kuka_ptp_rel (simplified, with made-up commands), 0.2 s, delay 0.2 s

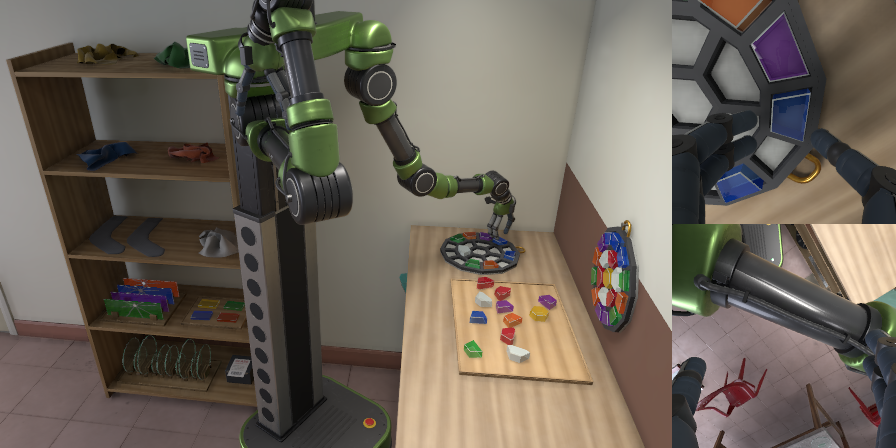R joints 29 79 129 20 115 -14, 232 -343 1566, 0 0 -100, 100 0 0, 126, tips 0 -75 146, 12 74 147, -12 74 147. L joints 63 22 60 -9 -43 -166, 333 743 862, 0 0 -100, 30 96 0, 44, tips 0 31 146, 12 -30 147, -12 -30 147. Torso joints 763. Base. Camera 981 -1061 1855, -56 69 -46, 78 62 -2

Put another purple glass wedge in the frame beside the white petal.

L: PTP_REL {A1 -4.61, A2 -1.51, A3 3.02, A4 -2.20, A5 -2.41, A6 4.17}
L: GRIP(44.4)
